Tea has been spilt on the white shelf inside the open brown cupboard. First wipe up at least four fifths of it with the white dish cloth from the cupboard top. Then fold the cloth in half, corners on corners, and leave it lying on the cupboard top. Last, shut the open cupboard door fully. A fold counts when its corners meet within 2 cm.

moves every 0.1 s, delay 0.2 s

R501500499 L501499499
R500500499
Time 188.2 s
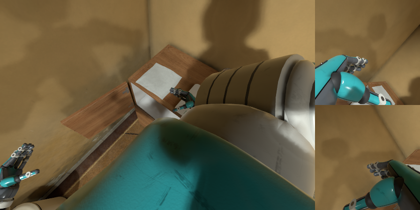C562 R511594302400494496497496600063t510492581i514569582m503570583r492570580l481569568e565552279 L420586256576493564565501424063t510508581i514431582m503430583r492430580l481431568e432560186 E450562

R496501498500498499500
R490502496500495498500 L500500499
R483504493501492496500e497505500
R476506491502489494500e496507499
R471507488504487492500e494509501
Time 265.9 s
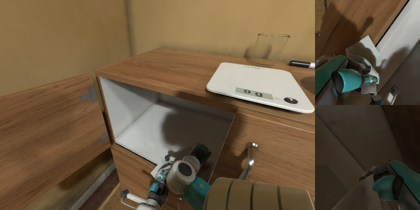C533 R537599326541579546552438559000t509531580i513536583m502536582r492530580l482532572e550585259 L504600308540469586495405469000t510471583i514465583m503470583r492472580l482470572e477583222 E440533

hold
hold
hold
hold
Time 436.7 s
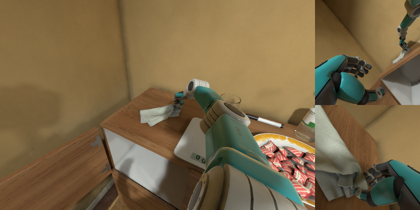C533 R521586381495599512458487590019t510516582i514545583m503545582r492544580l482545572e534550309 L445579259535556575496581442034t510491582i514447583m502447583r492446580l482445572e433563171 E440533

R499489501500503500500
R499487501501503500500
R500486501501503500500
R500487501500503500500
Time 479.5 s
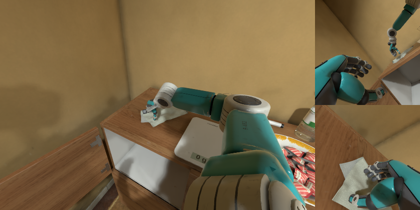C533 R491583360495599510454489588040t510506582i514556583m503556583r491556581l482557572e543544306 L446579259535556575496581442034t510491582i514447583m502447583r492446580l482445572e433563171 E440533

R500511500497501499500
R500513500497501499500
R500511499498501499500
R500508499498501499500
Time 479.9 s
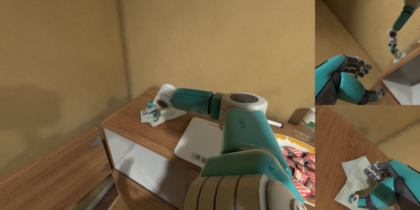C533 R491586360497600507455492589040t510506582i514556583m503556583r491556581l482557572e541543307 L446579259535556575496581442034t510491582i514447583m502447583r492446580l482445572e433563171 E440533

R501506499498501499500
R501505498499500499500
R501504498
hold
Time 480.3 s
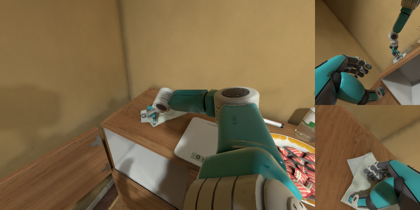C533 R491590361498600504456495590040t510506582i514556583m503556583r491556581l482557572e539541308 L446579259535556575496581442034t510491582i514447583m502447583r492446580l482445572e433563171 E440533

Rr500496500l500497500
R500501500t501507500i500497500m500498500r500495500l500495500
Rt501515498i500493499m500496499
R500500501500500500500t502520497i500491499m500494499
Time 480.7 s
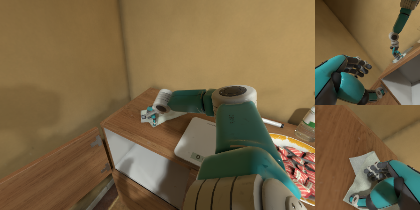C533 R491591361499600504456496590040t510506582i514556583m503556583r491555581l482556572e538540309 L446579259535556575496581442034t510491582i514447583m502447583r492446580l482445572e433563172 E440533

R500500502t502519496i500491499m500493499r500496500l500496500
R500500502t501513496i500491498m500492499r500493500l500494500
R500499501t500509497i499492498m500493499r500492500l500493500
R500499501i499493499m500494500r500493500l500494500
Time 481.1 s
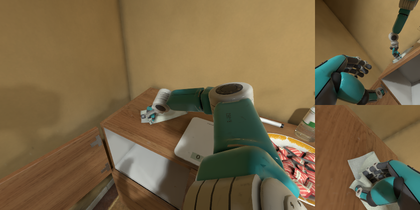C533 R490592362499600503456496590016t511523580i514548582m503550582r491551581l482552572e536539310 L446579259535556575496581442034t510491582i514447583m502447583r492446580l482445572e433563172 E440533

R500499501m500496500l500495500
R500499501t500504499i500495499m500496499r500496500l500496500
R500498501i500495499m500496500l500496500
R499498500t501505499i500495499m500497500r500497500
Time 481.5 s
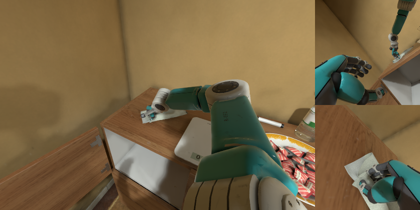C533 R490592363499600503456496590002t511530578i513541581m503542581r491542581l482544572e535538310 L446579259535556575496581442034t510491582i514447583m502447583r492446580l482445572e433563171 E440533

R499498501t501506498i500494499m500497500r500497500l500497500
R500498501m500497499
R500498501t501507497i500493498m500496499r500498500l500498500
R499498500t501508497r500498500l500498500
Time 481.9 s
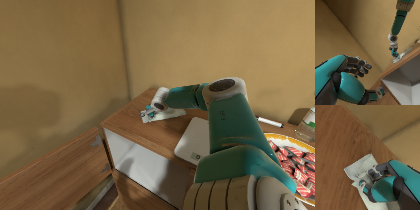C533 R490591364499600503456496590000t511530579i513540582m503540582r491538581l482540572e533537311 L446579259535556575496581442034t510491582i514447583m502447583r492446580l482445572e433563171 E440533

R499498500i500492497
Rm500497499r500498499l500498500
R501499499t500509496
Rm500496499
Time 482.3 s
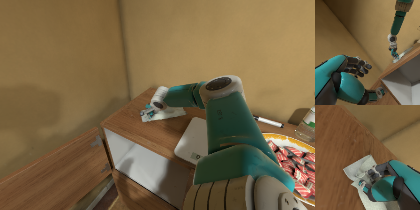C533 R489591365499600503456496590000t511530579i514540582m502538582r491536581l482537572e532536311 L446579259535556575496581442034t510491582i514447583m502447583r492446580l482445572e433563171 E440533

R501498498
R500496498501501500500i499491497
R499493497501502501500
R499492497501502501500r500499500l500499500
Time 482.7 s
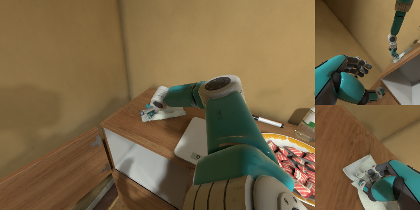C533 R489591365499600503456496590000t512531579i514540582m502537582r491535580l482536572e532536311 L446579259535556575496581442034t510491582i514447583m502447583r492446580l482445572e433563171 E440533

R500491497502502501500t501510496
R500491497502503500500i500490497m501497499
R500492497
R500495497501501500500t501510495m501496498r500499500l500499500
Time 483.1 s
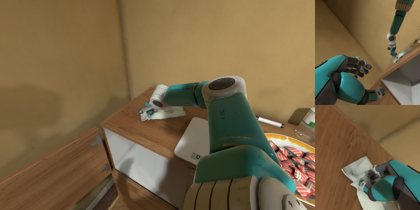C533 R489588365498600505458494591000t511531579i513540582m502537582r491534580l482535572e533536311 L446579259535556575496581442034t510491582i514447583m502447583r492446580l482445572e433563171 E440533

Ri500489496
hold
hold
hold
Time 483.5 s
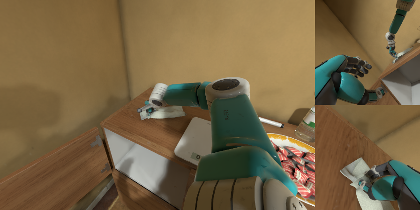C533 R488587365498600507460493592000t511531580i513540583m503537582r491533580l481534572e534537310 L446579259535556575496581442034t510491582i514447583m502447583r492446580l482445572e433563171 E440533

hold
hold
R501498497
hold
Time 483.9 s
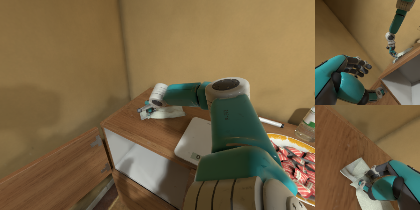C533 R488587365498600507460493592000t511531580i513540583m503537582r491533580l482534572e534537310 L446579259535556575496581442034t510491582i514447583m502447583r492446580l482445572e433563171 E440533

R501499498
hold
hold
R501501498499500500500
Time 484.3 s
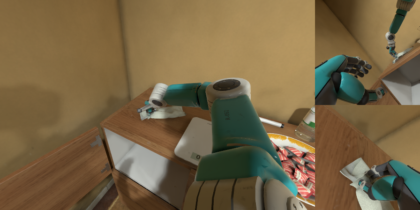C533 R488586364498600507460493591000t511531580i513540583m503537582r491533580l482534572e535537310 L446579259535556575496581442034t510491582i514447583m502447583r492446580l482445572e433563171 E440533

R500503497
R500504497499500500500
R499505498499500499500
R500505498498500499500
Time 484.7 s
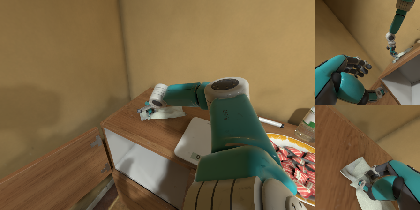C533 R488588364498600506460494592000t511531580i513540583m503537582r491533580l482534572e534537310 L446579259535556575496581442034t510491582i514447583m502447583r492446580l482445572e433563171 E440533

R500504498
R500502498t500507497i500491497m500497499r500501500l500501500
Rt499497501i500497499m500501500r500505501l500505500
Rt499491502i501501500m500504500r500507500l500506500
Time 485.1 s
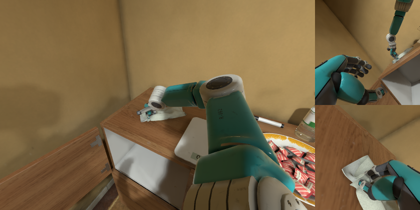C533 R488590364499600503460496592000t511531580i513540583m503537582r491533580l482534572e532536311 L446579259535556575496581442034t510491582i514447583m502447583r492446580l482445572e433563171 E440533

Rt498490502r500507500l500507500
Rt499491501
Rt499494501i500504500m500504501r500505500l500505500
Rt500497500
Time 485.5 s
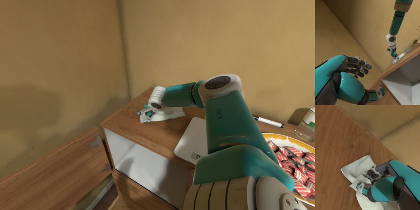C533 R488590364499600504460496592006t510524582i514540583m503540582r491539580l482540572e531536311 L446579259535556575496581442034t510491582i514447583m502447583r492446580l482445572e433563171 E440533

Rm500502500
hold
hold
hold
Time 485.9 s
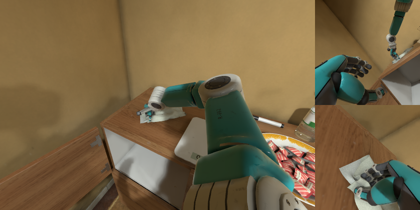C533 R488590364499600504460496592015t510518582i514543583m503543583r491544580l481544572e532536311 L446579259535556575496581442034t510491582i514447583m502447583r492446580l482445572e433563171 E440533

R501497498
R501495498t500501500i500498500m500499500r500496500l500497500
Rt500506499i500496499r500494500l500495500
R500498499t500504500i500495500m500496500r500496500
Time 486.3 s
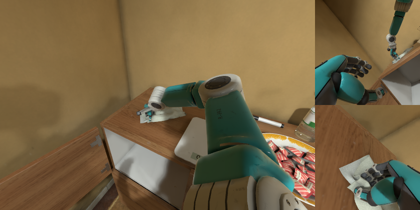C533 R488590364499600503460496592015t510518582i514544583m503543582r491544580l481545572e532536311 L446579259535556575496581442034t510491582i514447583m502447583r492446580l482445572e433563171 E440533

R500499500t500501500i500499500m499500500r501496500l500496500
Rt501505499i500497500m500498500r501497500l500497500
R500498500t501512496i499493498m500497499r500496500l500497500
Rt502516493i499491496m500495498
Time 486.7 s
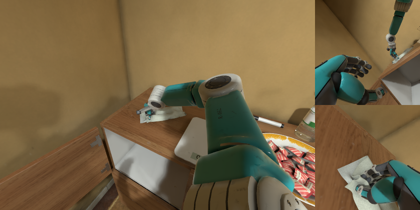C533 R488589364499600503460496592008t510522582i514540583m503541583r491539580l481540572e531535311 L446579259535556575496581442034t510491582i514447583m502447583r492446580l482445572e433563171 E440533

Rt501513494i500492497m500495498r500498500l501498500
Rr500498500
hold
Rl500499500
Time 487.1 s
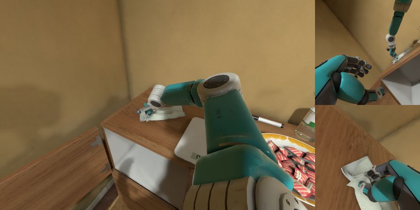C533 R487589365499600504460496592000t510529580i513537582m502537581r492535580l481537572e531535311 L446579259535556575496581442034t510491582i514447583m502447583r492446580l482445572e433563171 E440533

R498497498500502500500l500499500
R495494497501504500500m500498500
R494493496501504500500
R494493496501504500500t501511495i499492497m500497499r500499500l500499500
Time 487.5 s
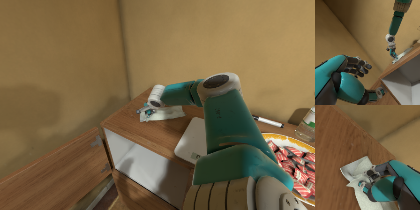C533 R487589365499600503461496592000t511529580i515537582m502537581r492534580l482535572e530535311 L446579259535556575496581442034t510491582i514447583m502447583r492446580l482445572e433563171 E440533

R495493496501504501500
R495494497501503501500
R497496497500502500500i498491497
hold
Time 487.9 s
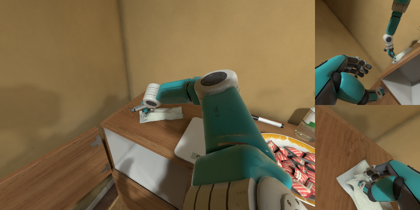C533 R484587364499600505467495594000t511529580i515537582m502536582r492533580l482534572e529533312 L446579259535556575496581442034t510491582i514447583m502447583r492446580l482445572e433563171 E440533

Rt501512495r500499500l500499500
Rm501497499
Ri500490496
hold
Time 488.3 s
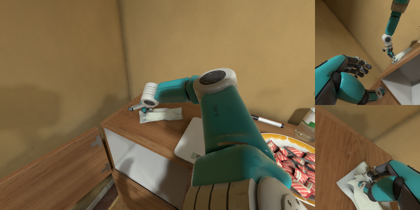C533 R483586364499600505469495595000t510529580i513537583m502536581r492533580l482534572e528533312 L446579259535556575496581442034t510491582i514447583m502447583r492446580l482445572e433563171 E440533

Rm500496499r500499500l500499500
Rt501513494
R498499498
R495501497500501500500
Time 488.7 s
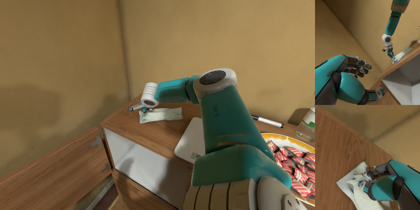C533 R483586364499600505469495595000t511529580i514537583m503536582r491532580l482533572e528533312 L446579259535556575496581442034t510491582i514447583m502447583r492446580l482445572e433563171 E440533

R494502497i499489495r500499500
R494502497500501500500
R496503498
R498504498
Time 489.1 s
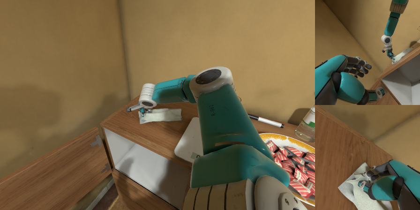C533 R481587364499600505469495595000t511530581i514537583m503536582r491531580l482532572e526532312 L446579259535556575496581442034t510491582i514447583m502447583r492446580l482445572e433563171 E440533

R500504498
R500504498
R500503498t501509496i500491497m500497499r500502500l500501500
R501500497t500499500i501498499m500502500r500506500l499506500
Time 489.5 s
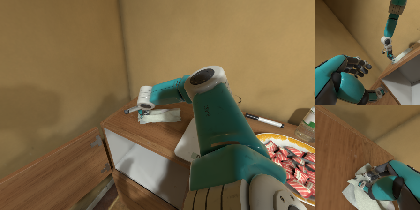C533 R480589363499600505470495595000t510530581i513537583m503536582r491531581l482532572e524532313 L446579259535556575496581442034t510491582i514447583m502447583r492446580l482445572e433563171 E440533

R502499496t500492501i501503499m500505500r500509500l500509500
R502499496t500491501i500504499m500506500
R501499496t500488501i500507500m500507500r500508500l500506500
R501499496t500493501i500505501l500505500
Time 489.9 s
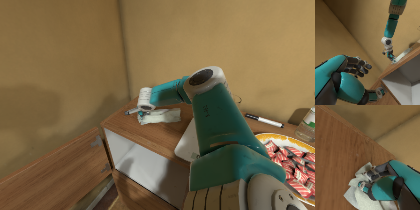C533 R480590363499600505470495595000t510528581i514538583m503538582r491536580l481537572e524532313 L446579259535556575496581442034t510491582i514447583m502447583r492446580l482445572e433563171 E440533

Rm500502500l500504500
Rt499500500
R501499498t500501500
hold
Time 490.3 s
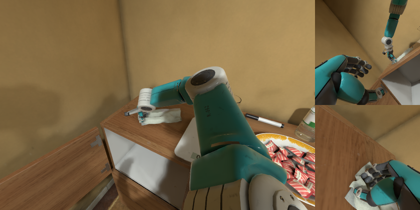C533 R480590362499600505470495595017t510517582i514544583m503544582r491543580l482544572e525533312 L446579259535556575496581442034t510491582i514447583m502447583r492446580l482445572e433563171 E440533

hold
R501500498500501500500
R501501498500502500500
R501502497499503500500
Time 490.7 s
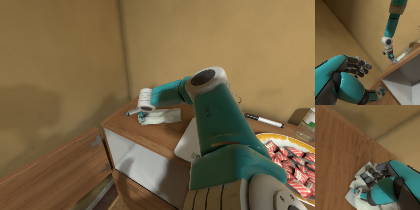C533 R480590362499600505470495595016t510518582i514544583m503544582r491544580l482545572e525533312 L446579259535556575496581442034t510491582i514447583m502447583r492446580l482445572e433563171 E440533

R501502497t500498500i500501500m500502500r500503500l500502500
R501500498
Rt500496500
hold
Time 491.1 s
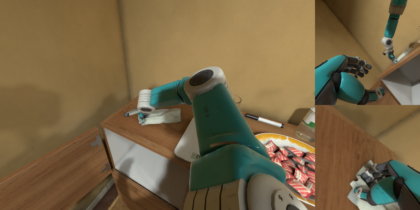C533 R480591362499600504473496596016t510519582i514544583m502544582r491544580l482546572e524533313 L446579259535556575496581442034t510491582i514447583m502447583r492446580l482445572e433563171 E440533

Rt500494500i500503499m500502500r500502500l500503500
hold
R501499499t500495500i500502500m500502500
R501499499500501500500
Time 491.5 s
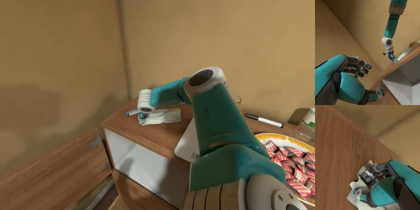C533 R480591362499600504473496596020t510516582i514546583m502546582r491547580l482548572e524533313 L446579259535556575496581442034t510491582i514447583m502447583r492446580l482445572e433563171 E440533

Rt500495500i500502500m500503500r500502500l500502500
Rt500495501i500502500m500502500
R501499499t500493501i500504500m500504500r500504500l500504500
R501499500
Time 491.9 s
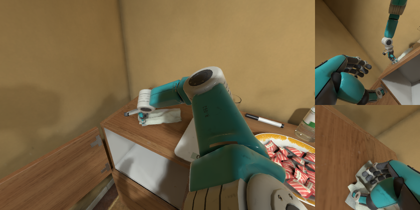C533 R481591362499600503474497596026t510512581i514548583m502548582r491549580l482550572e524533313 L446579259535556575496581442034t510491582i514447583m502447583r492446580l482445572e433563171 E440533

R500500500t501493500i500504500m500504500r500504500l500504500
R500500501i500503500
R500500501500500500500t501493499i500504500m500504500r500504500l501503500
R500500501i500503500l500503500
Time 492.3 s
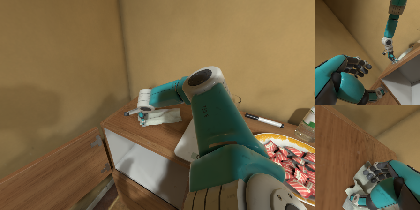C533 R480591363499600503474496596035t509507582i514552583m502552582r491553580l481554573e523533313 L446579259535556575496581442034t510491582i514447583m502447583r492446580l482445572e433563171 E440533

R500499501t501493499i500504500m500504500r500504500l501503499
R500499501500500500500i500503500m500503500l500502499
Rt501494500i500505500m500504500r500504500l500504499
R500499500m500503500
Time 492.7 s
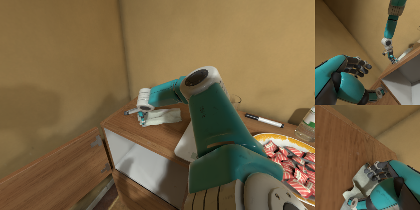C533 R480591364499600503474497596045t510501581i514556583m502556582r491557581l482558572e522533313 L446579259535556575496581442034t510491582i514447583m502447583r492446580l482445572e433563171 E440533

R500499501i500502500
Rt500499500
R501499499500500500500t500501500
R501499498t500503501
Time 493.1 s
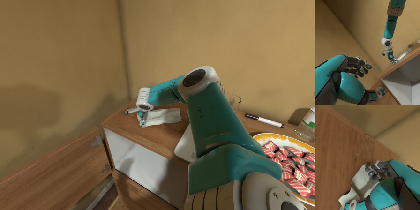C533 R480591365499600503474497596055t510496581i514561583m502560582r491560581l482561571e521533313 L446579259535556575496581442034t510491582i514447583m502447583r492446580l482445572e433563171 E440533

Rt500504501
Rt500504501
R501496498i500499500m500499500r501497500l500498501
R501494499t500510501i500495500m500497500r501494500l500495501
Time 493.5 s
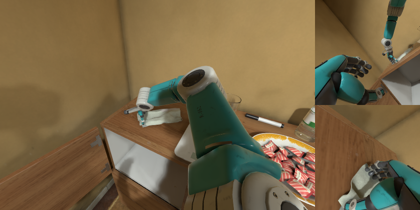C533 R480591365499600503474497596054t510497582i514561583m502560582r491561581l482561571e521533313 L446579259535556575496581442034t510491582i514447583m502447583r492446580l482445572e433563171 E440533

R501492499t500517500i500491500m500495500
R500492498501502500500t500519499i500490500m500494500r500496500l500496500
R500495498501504500500t500496499i500503500m500501500r500504500l500501500
R500497499500507500500t500491499i500505500m500502500r500503500l500503500
